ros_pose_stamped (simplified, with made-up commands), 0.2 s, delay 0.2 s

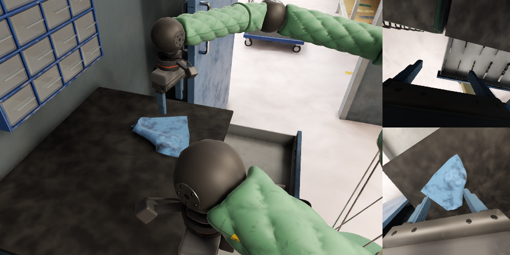R 843 165 241, 0 -1 -100, 22 98 -1, 80. L 615 627 273, 0 0 -100, 0 -100 0, 110. Camera 565 870 755, 23 -74 -63, -96 -29 1
right_pose: {position: {x: 0.8433, y: 0.1650, z: 0.2410}, orientation: {x: 0.111, y: 0.994, z: -0.005, w: 0.001}}
right_gripper: {position: 0.0800}
left_pose: {position: {x: 0.6153, y: 0.6274, z: 0.2727}, orientation: {x: 1.000, y: 0.000, z: -0.001, w: 0.000}}
left_gripper: {position: 0.1100}

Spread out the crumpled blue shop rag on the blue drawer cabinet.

right_pose: {position: {x: 0.8120, y: 0.2072, z: 0.1934}, orientation: {x: -0.267, y: 0.964, z: -0.008, w: 0.006}}
right_gripper: {position: 0.0661}
left_pose: {position: {x: 0.6148, y: 0.6272, z: 0.2732}, orientation: {x: 1.000, y: 0.000, z: 0.000, w: 0.000}}
